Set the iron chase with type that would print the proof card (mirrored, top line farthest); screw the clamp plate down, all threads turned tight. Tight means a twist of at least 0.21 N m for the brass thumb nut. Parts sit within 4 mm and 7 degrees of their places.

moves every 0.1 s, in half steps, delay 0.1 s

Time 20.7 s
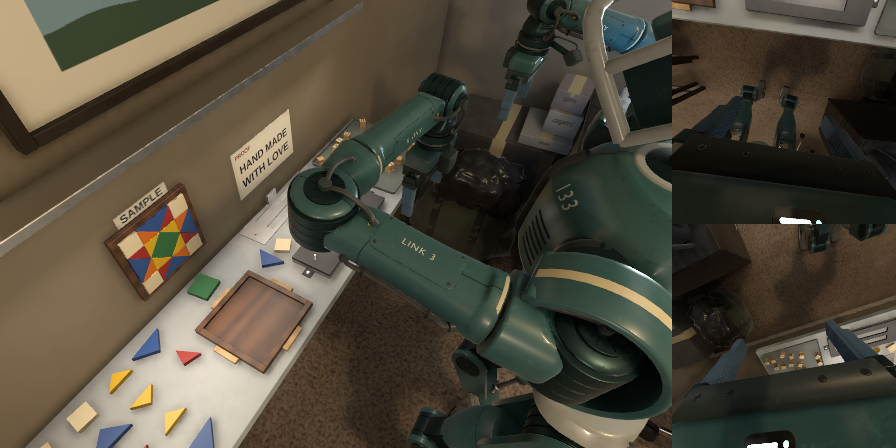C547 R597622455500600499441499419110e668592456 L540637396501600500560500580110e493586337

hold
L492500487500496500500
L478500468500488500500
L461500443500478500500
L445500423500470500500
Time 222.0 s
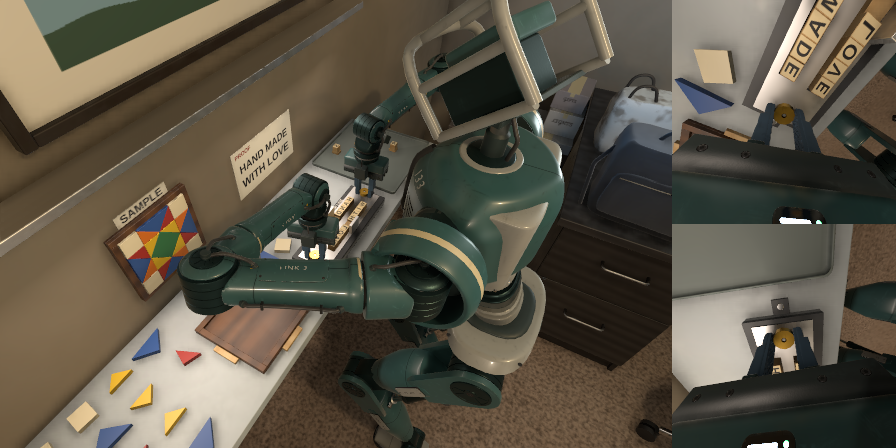C547 R517693460500600500591500458027e570628512 L484693403500600500597500477026e450623337

hold
hold
hold
R500500500
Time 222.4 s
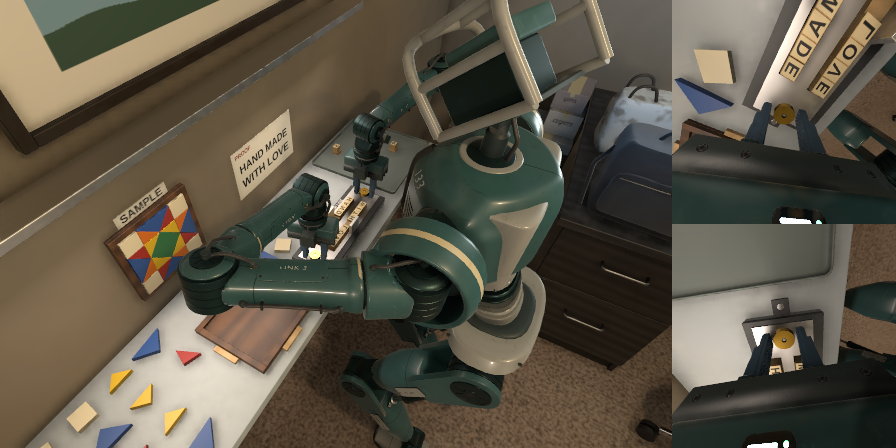C547 R517693460500600500591500458035e570628512 L484693403500600500597500477035e450623337

R500500500500492500500 L500500500500492500500
R500500500500452500500e499488502 L500500500500452500500e499498502
R500500500500408500500 L500500500502410501500
R500500500500388500500 L500500500502390501500
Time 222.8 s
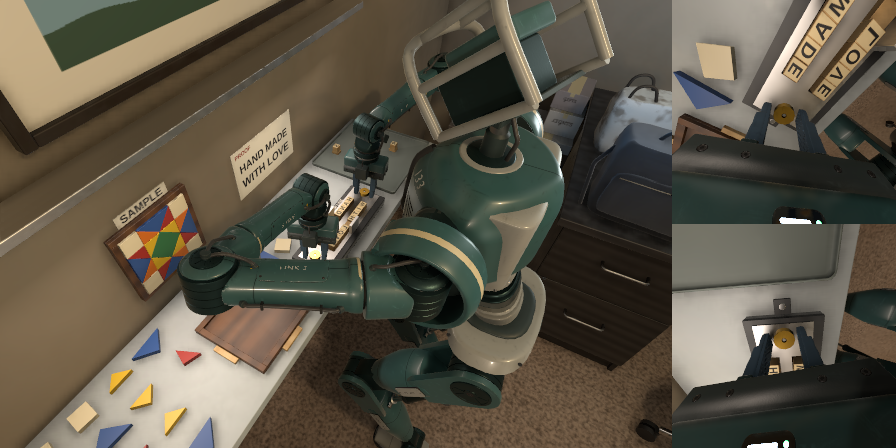C547 R517694460500600500596500472035e570628512 L484693402500600500600500491035e450623337

R500500500500386500500 L500500500501386498500
R500500500502384501500 L499500502501384498500e500504500
R500500500502384501500 L500500500500384500500
R500500500500384500500e496486499 L500500500500384500500
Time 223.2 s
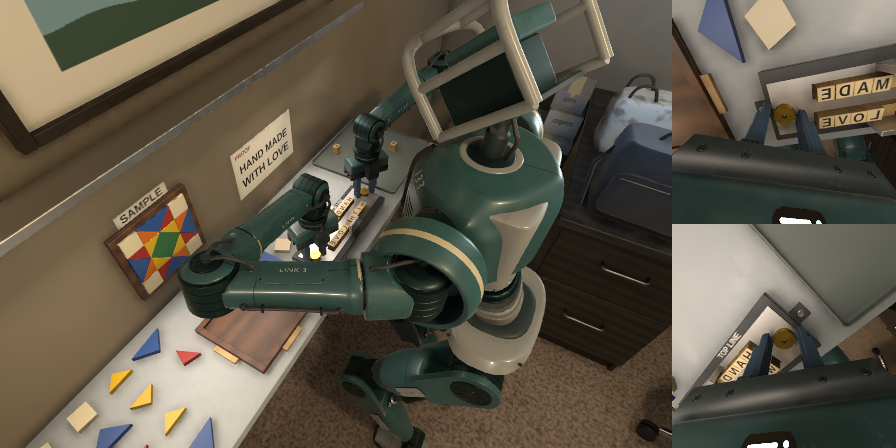C547 R517694460500600500579500562035e569626512 L484693403500600500566500575035e450624337

R500500500501384498500 L500500500503384500500
R500498500501384498500 L498500499503384500500
R500500500500384500500 L500500500500384500500e500506500
R500500500500384500500 L500500500500384500500
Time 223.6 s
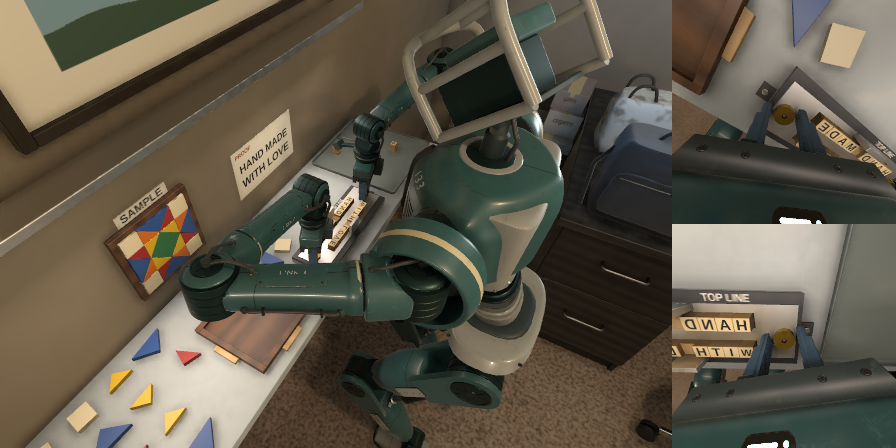C547 R517693460500600500505500600035e569624512 L484693402500600500487500599035e450627336

R500500500500384500500 L500500500500384500500
R500500500500384500500 L500500500501384498500
R499500502500384500500e500492500 L500500500503384500500e501506498
R500500500502384501500 L500500500502384501500
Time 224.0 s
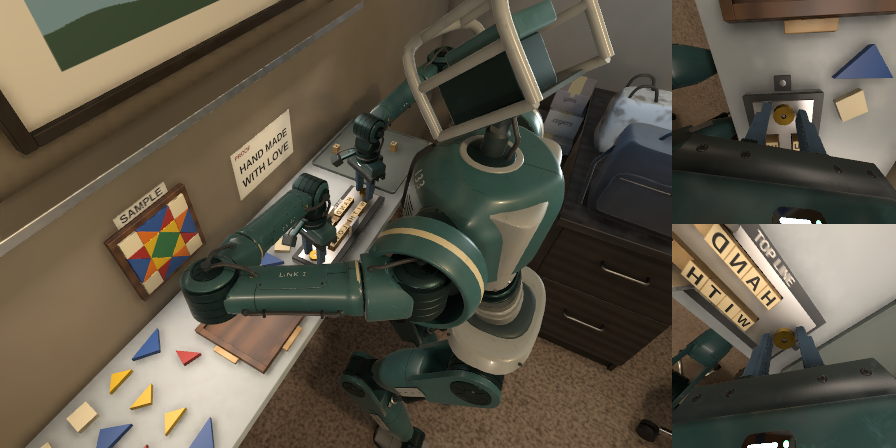C547 R517693460500600500428500569035e569623512 L484693403500600500416500554035e450629336

R500500500502384501500 L500500500500384500500
R500500500501384498500 L500500500500384500500
R500500500501384498500e494488498 L500500500500384500500
R500500500501384498500 L500500500502384501500
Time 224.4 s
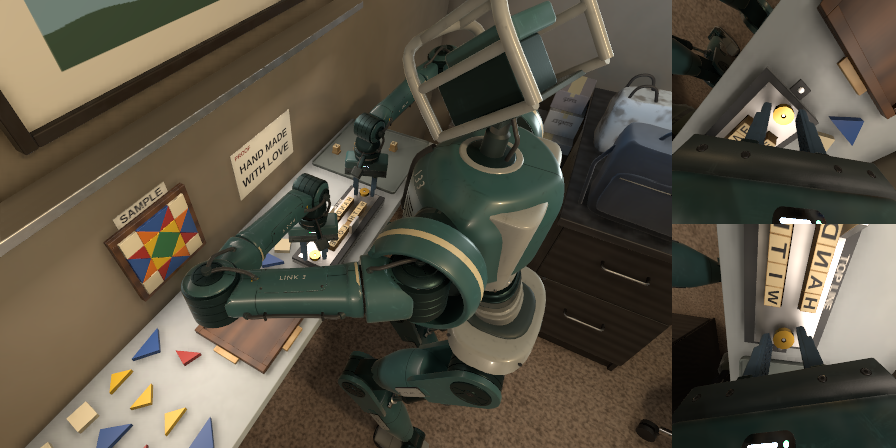C547 R517694460500600500400500491035e568622512 L484693403500600500404500472035e450631336

R500500500500384500500 L500502500502384501500e500506497
R500500500500384500500 L500500500501384498500
R500500500501392498479 L500500500501392498479
R500500500501432498500 L500500500500432500500
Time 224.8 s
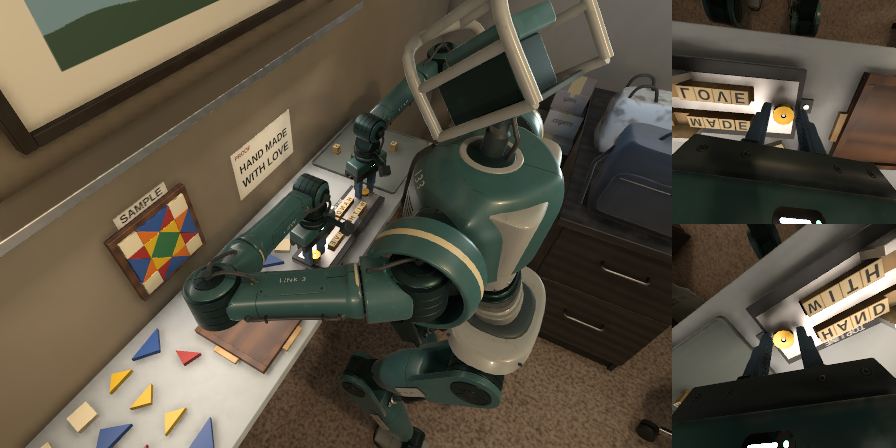C547 R517693460500600500434500425035e568621512 L484693403500600500449500414035e451632335

hold
R500500500500496500500 L500500500500496500500
R500500500500508500500 L500500500500506500500
R500500500500548500500 L501500498500546500500
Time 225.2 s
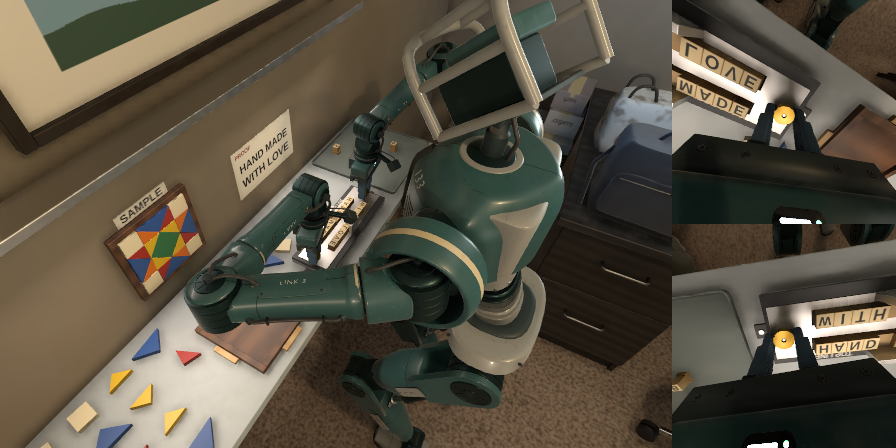C547 R517694460500600500459500409027e568621512 L484693403500600500477500403027e451634335

R500500500499592502500e504500501 L501500498499588502500
R500500500499612502500 L501500498499608502500e499486504
R500500500499616502500 L498500499497610500500
R500500500499616502500 L498500499497610500500
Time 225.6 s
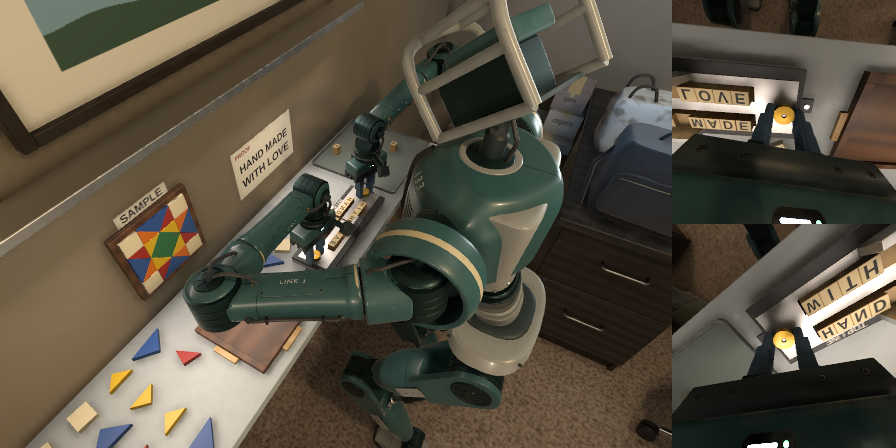C547 R517694460500600500417500444027e568621512 L484693403500600500431500428026e451632335

R500500500499616502500 L498500499500610500500
R500500500499616502500 L498500499500610500500e498484499
R500500500499616502500 L498500499499610502500
R500500500499616502500e501502498 L500500500499610502500
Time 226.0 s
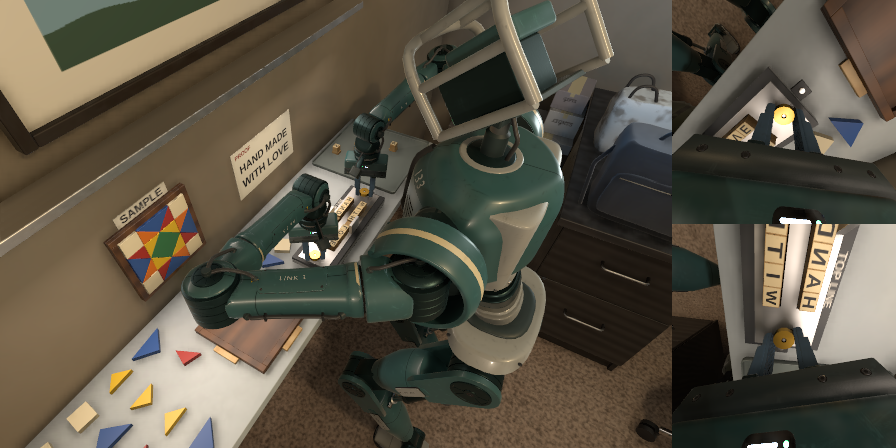C547 R517694460500600500407500536027e569624512 L484693402500600500401500511026e450629336

R500500500500616500500 L500500500499612502500
R500500500500616500500 L500500500500612500500
R500500500500618500500 L500500500500612500500
R500500500499616502500e498500499 L500500500499610502500
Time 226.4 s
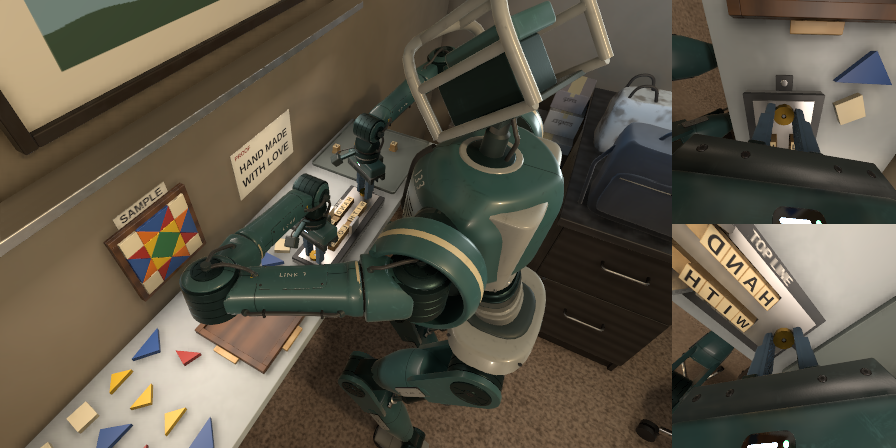C547 R517694460500600500457500590027e569624512 L484693403500600500432500574025e450628336

R500500500499616502500 L500500500499610502500
R499500502500616500500 L500500500497610500500e499488504
R499500502500616500500 L500500500497612500500
R499500502499616502500 L501500498497612500500
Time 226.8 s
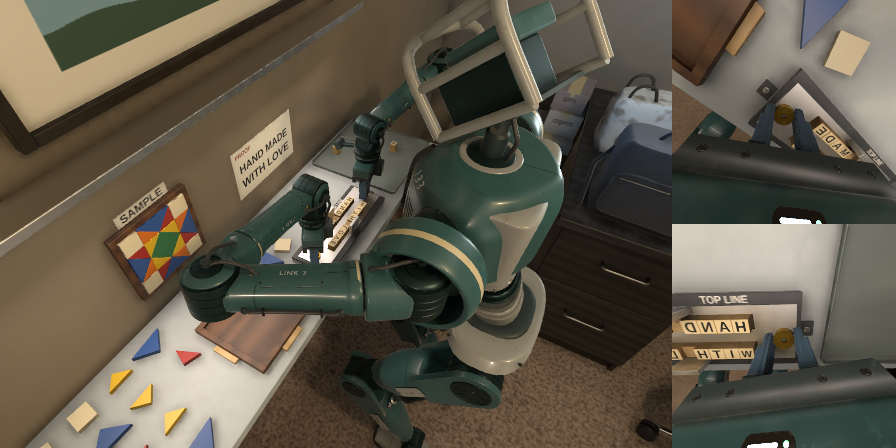C547 R517694460500600500540500592027e569625512 L484693403500600501506499600025e450626336

R499500502499614502500 L501500498499610502500
R501500498500598500500 L501500498499596502500e499490502
R501500498500574500500 L498500499500574500500
R501500498500540500500 L498500499498542499500
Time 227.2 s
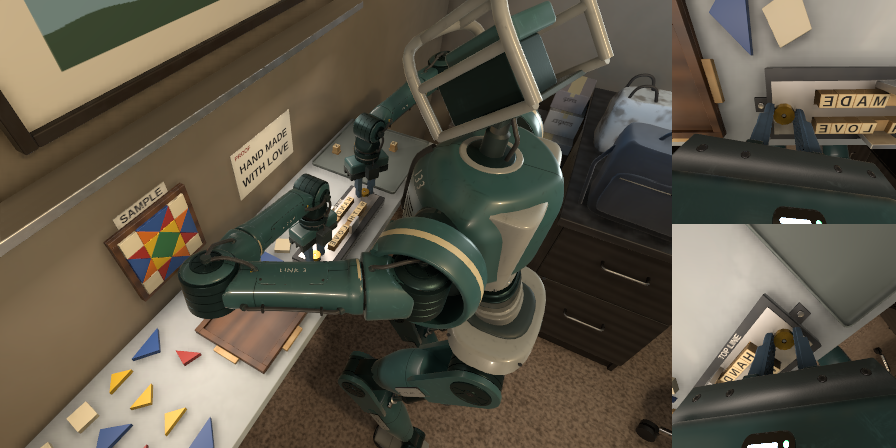C547 R517694460500600500596500529025e570627512 L484693403500600500578500563027e450624337

R500500497500516500500
L498500499499502502500
hold
L497500500500502500500
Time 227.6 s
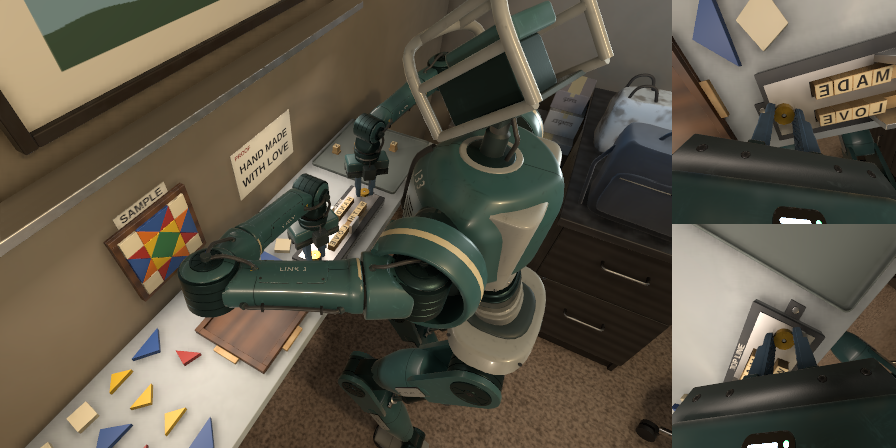C547 R517694460500600501598500518025e569628512 L484693403500600500585500552026e450624337

L497500500500516500500
L498500499499530502500
L498500499499524502500
hold
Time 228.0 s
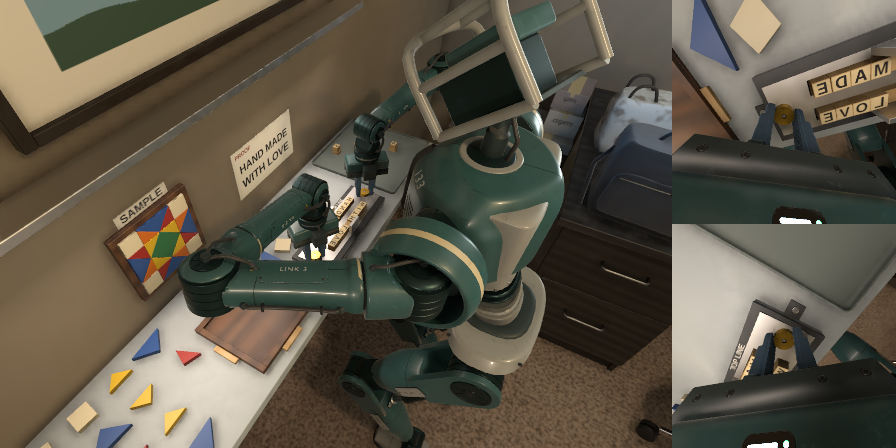C547 R517694460500600501598500518025e569628512 L484693403500600500591500541026e450624337

hold
L498500499500520500500
L498500499500534500500
L498500499500528500500
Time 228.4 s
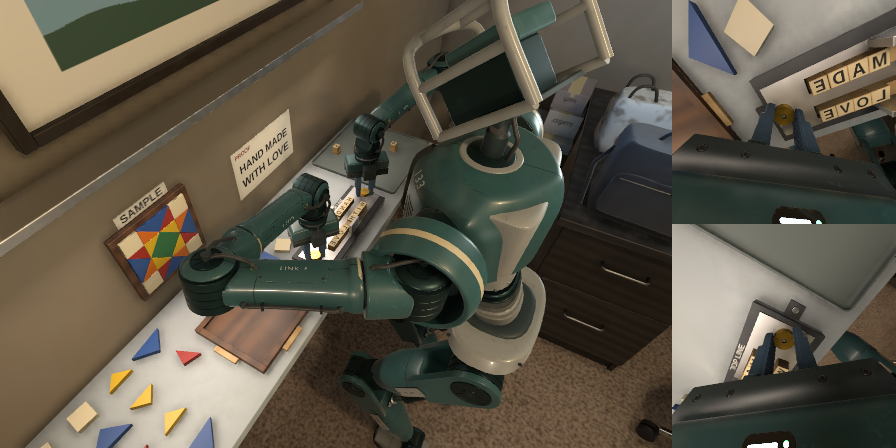C547 R517694460500600501598500518025e569628512 L484693403500600500593500536026e450624337

hold
hold
R498500499498500499510 L498500499499502502510
L498500499499502502508
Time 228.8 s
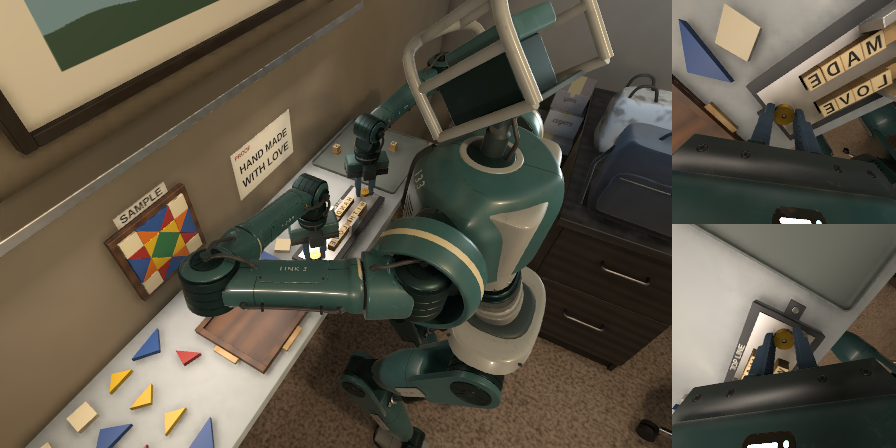C547 R517694460500600501598500518025e569628512 L484693403501600500597499525027e450624337

R500500500
hold
R500498500 L502498501
R500490500e503490503 L502490501
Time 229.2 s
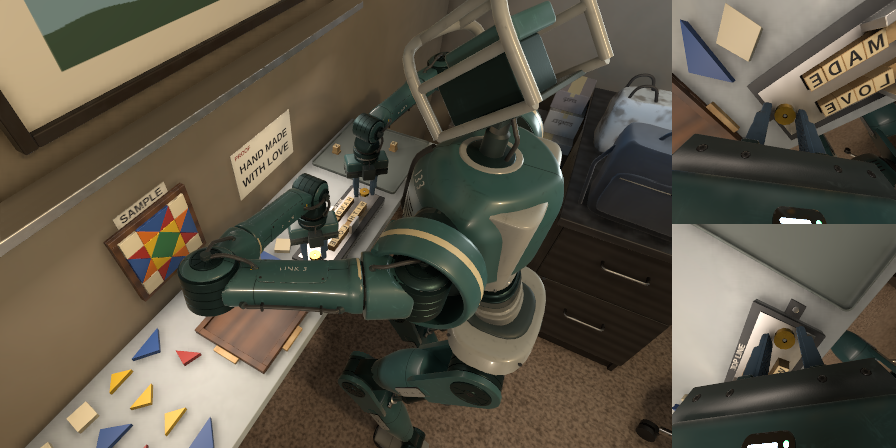C547 R517694460500600500598500518035e569628512 L484693403500600499597500524035e450624337

R500482500e503486503 L500482500
R500472500e503484503 L500472500
R502462501e504482501 L501462498e501492496
R505448504e512476502 L500448494e502466491
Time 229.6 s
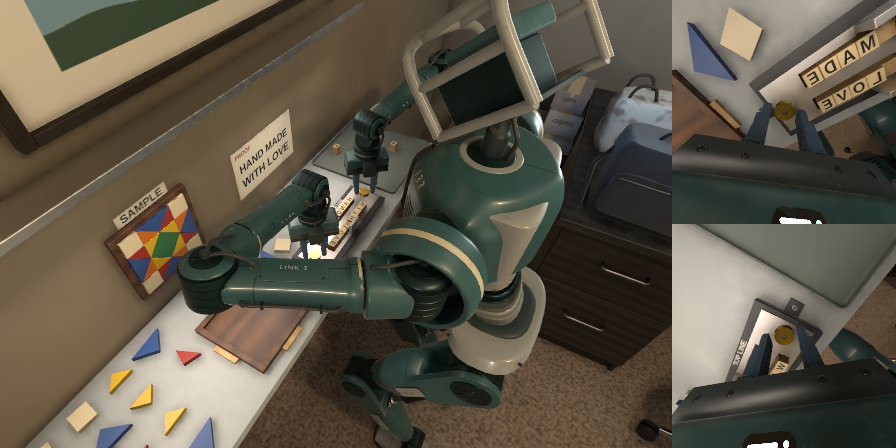C547 R517689460500600500598500518035e570624512 L484689403500600500597500524035e450621336

R510440506e520470504 L499440489
R518438513e530474505 L498438477
R526442519500500500500 L500442466
R536450525 L498448456
